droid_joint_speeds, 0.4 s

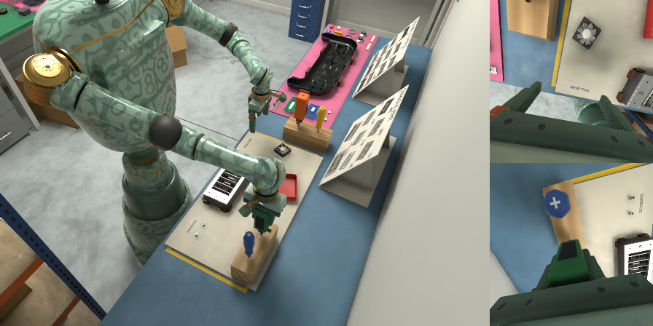R joints 63 -17 26 32 115 109 57, 599 -139 176, -1 0 -100, -100 0 1, 42. L joints 27 49 -44 107 87 -110 76, 378 294 122, 0 0 -100, 0 -100 0, 110. Torso joints 458. Base. Camera 803 -659 1057, -30 59 -75, 89 46 1

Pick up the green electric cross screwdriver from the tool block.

[0.01, -0.05, -0.08, 0.26, -0.17, 0.38, -0.25, 0.71, 0.00, 0.00, 0.00, 0.00, 0.00, 0.00, 0.00, 0.00, 0.000, 0.000, 0.000, 0.000]
